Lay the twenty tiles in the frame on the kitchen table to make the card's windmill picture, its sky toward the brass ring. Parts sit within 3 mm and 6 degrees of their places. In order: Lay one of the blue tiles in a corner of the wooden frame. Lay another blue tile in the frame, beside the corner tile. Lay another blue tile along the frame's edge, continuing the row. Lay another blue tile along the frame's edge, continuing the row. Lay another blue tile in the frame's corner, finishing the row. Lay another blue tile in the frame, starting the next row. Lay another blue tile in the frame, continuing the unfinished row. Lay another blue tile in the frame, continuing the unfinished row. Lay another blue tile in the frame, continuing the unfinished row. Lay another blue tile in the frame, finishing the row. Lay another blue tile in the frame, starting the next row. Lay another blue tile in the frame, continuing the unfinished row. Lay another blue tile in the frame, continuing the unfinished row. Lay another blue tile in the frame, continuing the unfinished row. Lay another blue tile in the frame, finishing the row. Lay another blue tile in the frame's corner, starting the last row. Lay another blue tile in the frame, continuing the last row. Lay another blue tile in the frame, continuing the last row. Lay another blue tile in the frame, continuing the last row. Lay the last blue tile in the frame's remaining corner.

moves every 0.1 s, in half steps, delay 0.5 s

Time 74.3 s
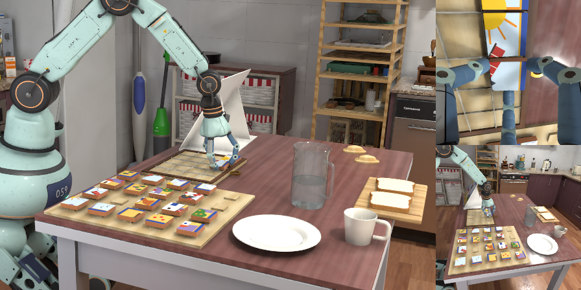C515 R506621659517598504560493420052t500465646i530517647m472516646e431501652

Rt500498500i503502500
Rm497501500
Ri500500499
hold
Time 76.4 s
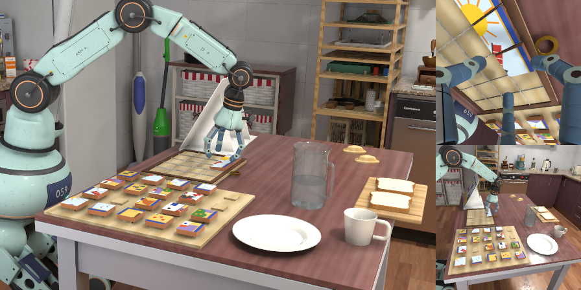C515 R506614660480598508513511401066t500459647i536520646m465520647e442512652

R490500502
R495500502
R499498502
R502494501
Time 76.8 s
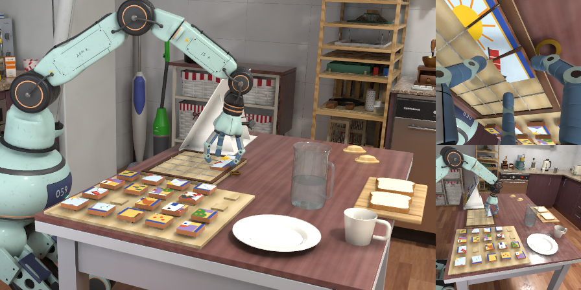C515 R506618660480598508513511401066t500459647i536520646m465520647e443514652

R503486499
R501480498
R501480498499500497500
R505492498493500482500
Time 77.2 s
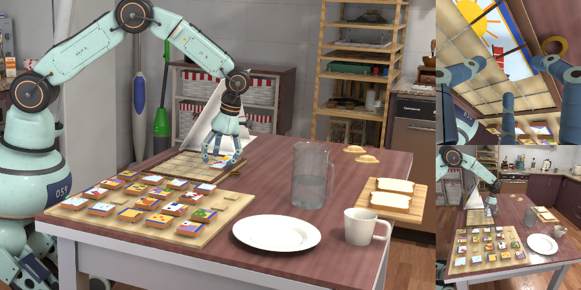C515 R504618660480598508513511401066t500459647i536520646m465520647e442512652

R508506497487500469500
R506512496487500473500
R505514498494500484500
R505510498497500492500
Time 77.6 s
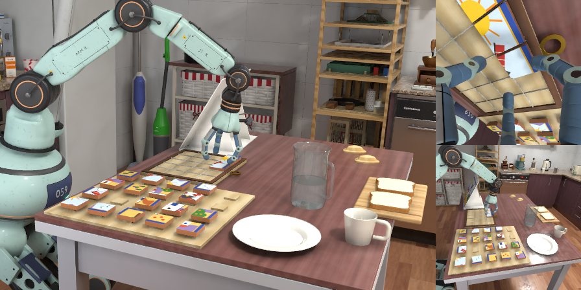C515 R504615660480598508513511401066t500459647i536520646m465520647e441511652

hold
hold
R487500490500494500500
R471500477500486500500
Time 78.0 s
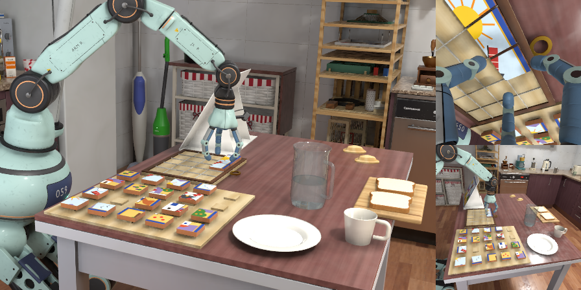C515 R506615659497600501514502401066t500459647i536520646m465520647e436505653

R451496457500474500500
R433494443500460500500
R417492430500446500500
R410492425500436500500
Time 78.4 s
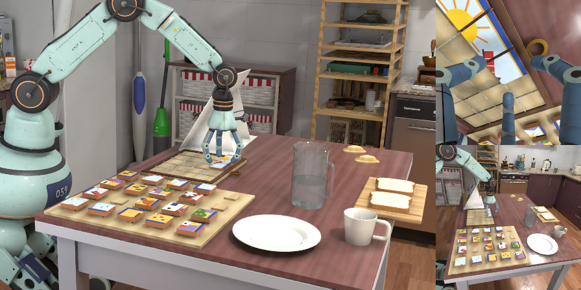C515 R507617659500600500514500401066t500459647i536520646m465520647e435505653

R409490423499430502500
R407490422499428502500
R409490423499428502500
R405490421499426502500
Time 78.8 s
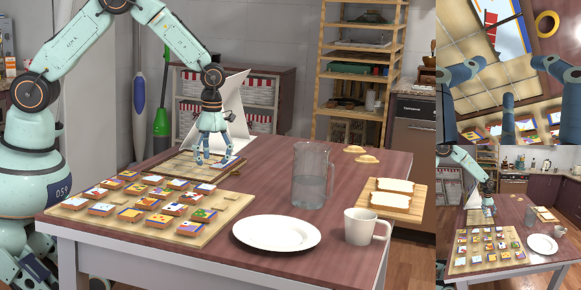C515 R496616650501600500533500406066t500459647i536520646m465520647e429499649

R407490422499428502500
R409492423499428502500
R409494423499426502500
R407494422498426504500
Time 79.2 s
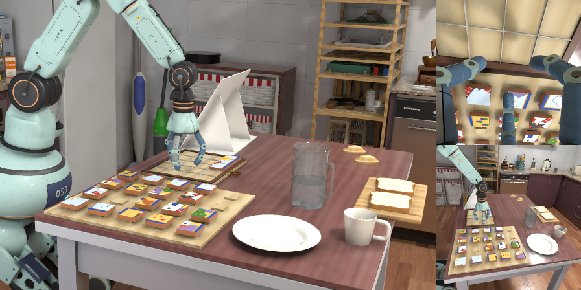C515 R476614633501600500575499434066t500459647i536520646m465520647e415490644

R409498423497430503500
R411502423497432501500
R424510433499442502500
R438516446499452502500
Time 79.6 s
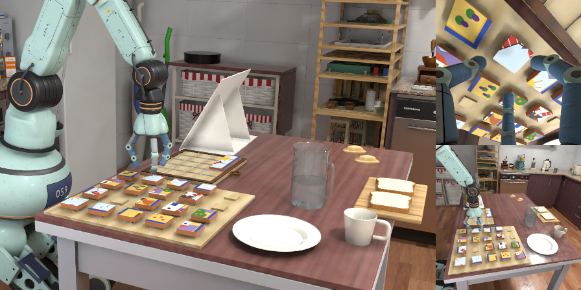C515 R456612616501600501599499485066t500459647i536520646m465520647e404484641

R462520467499468502500
R479520483497482501500
R492514492497490501500
hold
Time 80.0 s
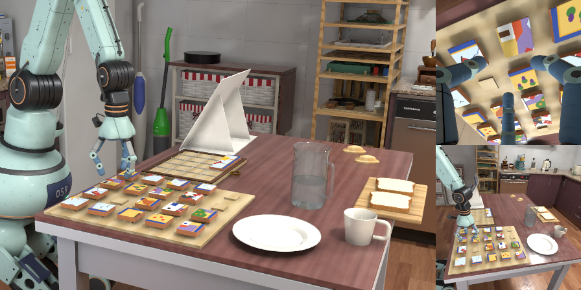C515 R436612599501600500593499538066t500459647i536520646m465520647e397482639

R501500498499500502500
hold
hold
R500512500
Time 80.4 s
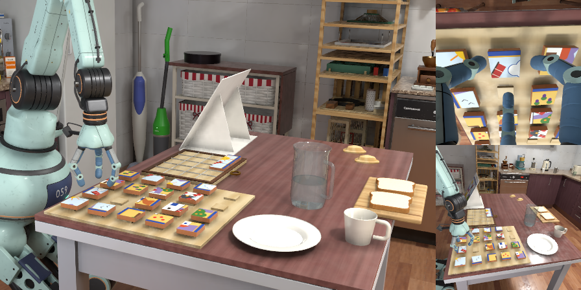C515 R426616591501600500580499561066t500459647i536520646m465520647e398483634

R498522499500498500500
R498524499
R498520499
R500516500t500504499i495498499m505497499
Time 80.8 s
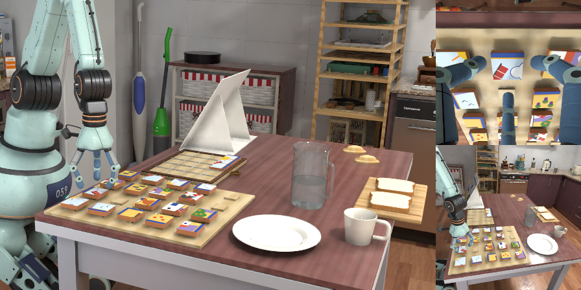C515 R426616590500600500579500562066t500459647i536520646m465520647e398483633

R500512500t500505500i496498500m504498500
Rt500511500i490495500m509495500
Rt500502500i497498500m503498500
Rt500504498i493496498m507496498
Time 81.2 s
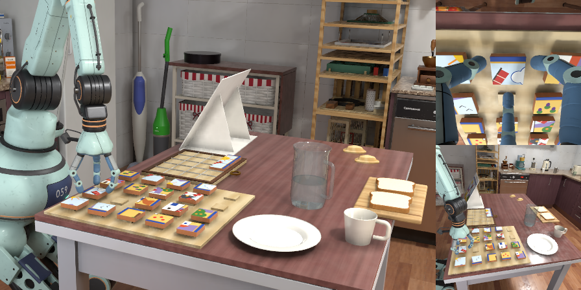C515 R426620590500600500578500563066t500459647i536520646m465520647e400485631

Rt500504498i494495498
Rt500507498i493494498m506497498
R500498500t500507499
R500488500
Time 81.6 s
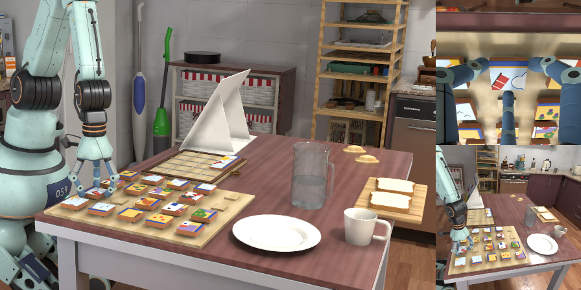C515 R426623590500600500578500562056t500464647i531518646m469518646e402486629

R502478501500502500500i493494498
R508468506500508500500
R518464514500514500500
R535464526500526500500
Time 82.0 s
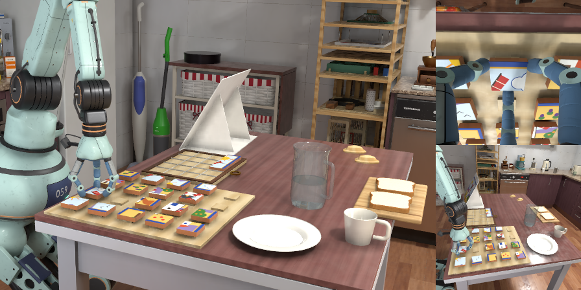C515 R426623590500600500578500562052t500465646i530518646m473515645e402486629

R552468537500542500500
R565474547500558500500
R570480551500570500500i494493498m504497499
R573484553501582498500
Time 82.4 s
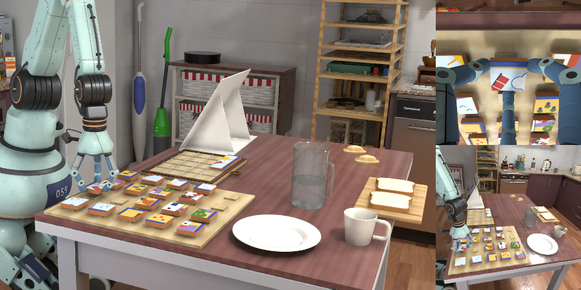C515 R426618590500600500580500560051t500465646i530518646m473516645e399484632

R573488553501588498500
R573492554503592497500
R573494553503592497500
R575496553506592496500
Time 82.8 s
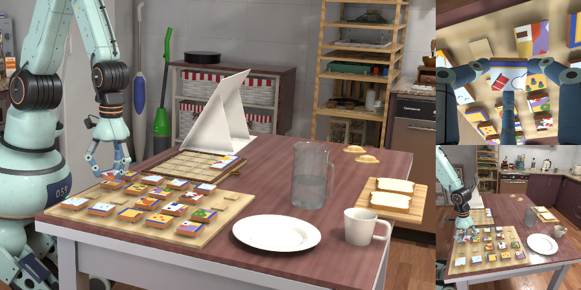C515 R437611598500600499594500534051t500465646i530518646m473516645e397482639

R573500553507590494500
R574502555507594494500
R573504554509592495500
R573504553510592496500
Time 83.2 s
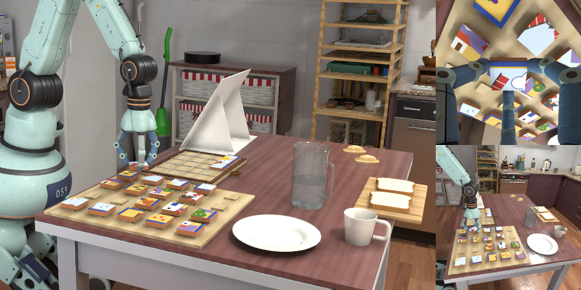C515 R453608610500600499595500469051t500465646i530518646m473515646e401483641

R573506553512592497500
R573510553512592497500
R571512552512590498500
R567516548513584499500
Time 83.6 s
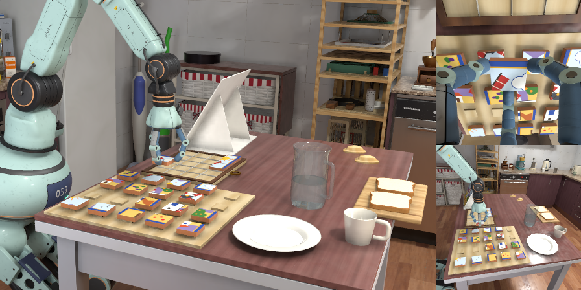C515 R469608622503600502552500415051t500465646i530518646m473515646e407486642

R558518542513576499500i494492498
R547520533512562498500
R535522526510548498500
R522520516507534499500
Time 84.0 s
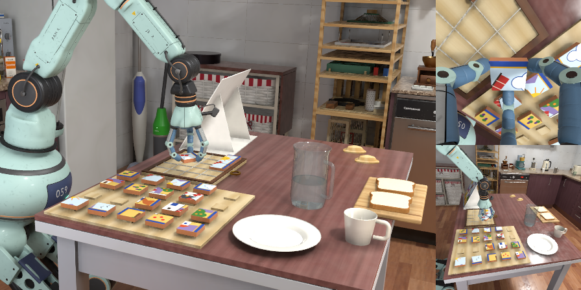C515 R485609634508599506485507401051t500465646i530518646m473515646e416490643

R510516507504520500500
R504510502503508499500i493493498m502498500
hold
hold
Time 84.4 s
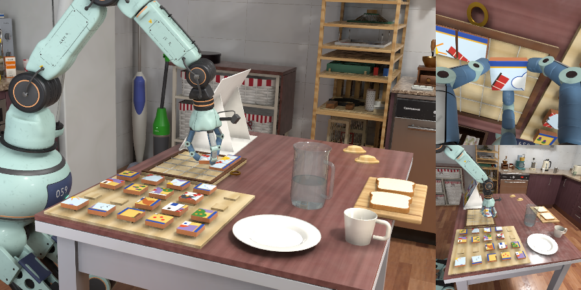C515 R498613644512599509434515426051t500465646i531517646m474515645e424495645

hold
R496506500498500499500
R494514500
R496518498499500497500
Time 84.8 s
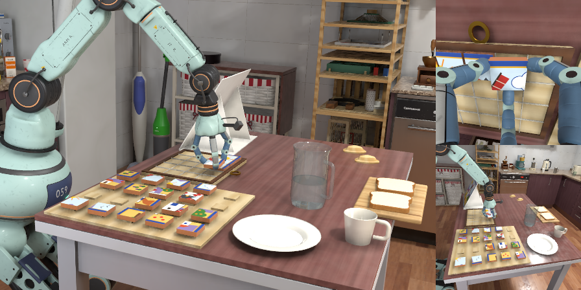C515 R502616646514598511422518439051t500465647i531517646m474515646e427498645

R500516500
R500512500
R500510500
R498508499
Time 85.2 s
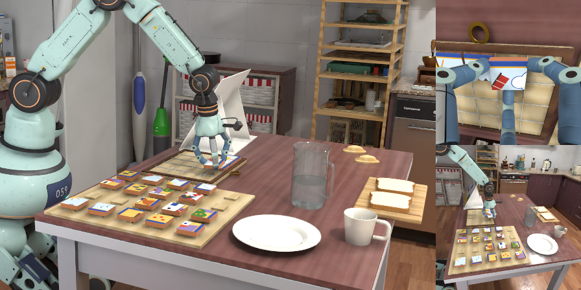C515 R501617646515598510422518439051t500465647i531517646m473515646e427498645

R498504499t500505499i495495499
R498502499500498500500t500502500i498498500m501499500
R497500501500496500500t500499500i501501500m499501500
R497500501500496500500t500497500i503502500m497502500
